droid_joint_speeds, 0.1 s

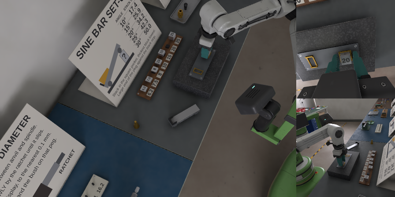R joints 58 106 -71 119 113 -97 55, 773 -30 77, 0 0 -100, 17 -98 0, 36. Torso joints 126. Camera 455 697 1175, 32 -33 -89, -81 -58 -7

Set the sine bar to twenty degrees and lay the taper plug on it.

[-0.28, 0.10, 0.00, -0.30, 0.05, -0.08, 0.02, 0.62, 0.000]
